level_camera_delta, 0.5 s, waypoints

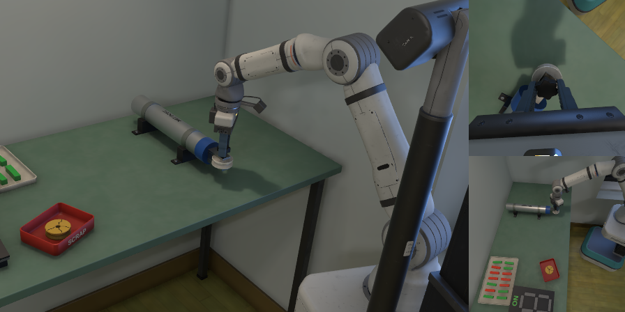R 50 803 1498, 0 100 0, -17 0 -99, 34. Camera 900, 5 48 88, 100 -10 0

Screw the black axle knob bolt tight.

R500500500500504500526
